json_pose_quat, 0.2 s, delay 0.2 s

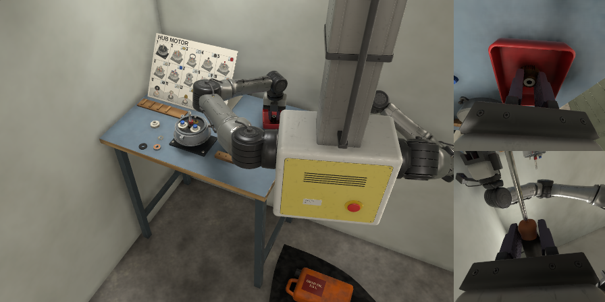R 454 -27 1008, -2 100 0, -100 -2 0, 31. L 564 183 829, 0 0 -100, -2 -100 0, 22. Base. Camera -793 140 1922, 71 14 -69, 15 -99 -4
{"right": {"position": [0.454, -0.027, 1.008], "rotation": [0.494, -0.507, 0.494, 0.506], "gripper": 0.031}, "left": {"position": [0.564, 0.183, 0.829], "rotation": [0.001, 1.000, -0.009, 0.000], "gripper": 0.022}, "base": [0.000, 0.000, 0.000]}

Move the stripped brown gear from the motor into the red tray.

{"right": {"position": [0.453, -0.027, 1.008], "gripper": 0.025}, "left": {"position": [0.564, 0.183, 0.830], "gripper": 0.032}}
